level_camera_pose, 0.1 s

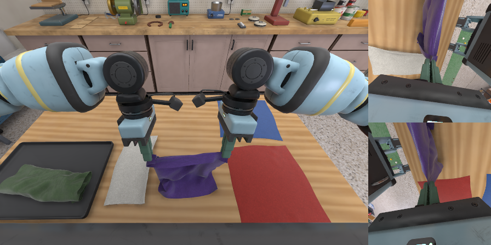R 109 330 188, -5 94 -33, 0 33 95, 3. L -94 334 181, 5 94 -33, -2 -33 -94, 3. Base. Head 0 49. Camera 1357, 0 75 66, 100 0 0
R527583297495594467500533595003 L476583295505594467498467406003 B500500500 E500500

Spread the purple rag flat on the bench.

R528586302495594465500535594006 L477587300505593465498465406006
